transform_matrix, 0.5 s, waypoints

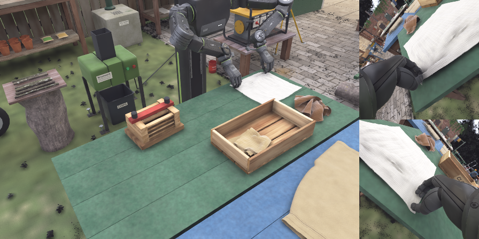R 433 -108 12, 0 0 -100, 100 4 0, 24, tips 13 22 104, 18 59 105, 4 58 105, -11 59 102, -23 61 92. L 439 131 12, 0 0 -100, -100 6 0, 0, tips 15 -44 98, 18 -51 105, 4 -47 103, -10 -47 103, -23 -48 92. Base. Camera 1434 -1149 858, -67 44 -60, 59 81 -6
right matrix: -0.041 0.999 0.001 0.433 0.999 0.041 0.000 -0.108 0.000 0.001 -1.000 0.012; gripper: 0.024; thumb: 0.013 0.022 0.104; index: 0.018 0.059 0.105; middle: 0.004 0.058 0.105; ring: -0.011 0.059 0.102; little: -0.023 0.061 0.092
left matrix: -0.056 -0.998 0.001 0.439 -0.998 0.056 0.004 0.131 -0.004 -0.001 -1.000 0.012; gripper: 0.000; thumb: 0.015 -0.044 0.098; index: 0.018 -0.051 0.105; middle: 0.004 -0.047 0.103; ring: -0.010 -0.047 0.103; little: -0.023 -0.048 0.092
base: 0.000 0.000 0.000

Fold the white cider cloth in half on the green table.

right matrix: -0.040 0.999 -0.033 0.435 0.999 0.040 -0.004 -0.108 -0.002 -0.033 -0.999 0.031; gripper: 0.013; thumb: 0.013 0.027 0.105; index: 0.017 0.052 0.105; middle: 0.004 0.052 0.105; ring: -0.011 0.050 0.102; little: -0.023 0.052 0.092
left matrix: -0.056 -0.998 -0.031 0.441 -0.998 0.056 0.000 0.131 0.001 0.031 -1.000 0.032; thumb: 0.021 -0.076 0.070; index: 0.015 -0.019 0.088; middle: 0.004 -0.034 0.097; ring: -0.010 -0.043 0.103; little: -0.023 -0.046 0.092
